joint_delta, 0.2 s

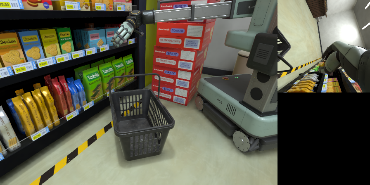R joints -76 85 183 179 -111 67 47, 78 868 567, -22 70 -67, -95 -2 30, 34, tips 15 22 125, 21 71 125, 4 71 125, -12 72 122. Torso joints 238. Camera -718 933 707, 87 -19 -46, -22 -98 0

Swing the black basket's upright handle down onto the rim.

R500495501501502498495499t500500500i500500500m500499500r500501500 T482
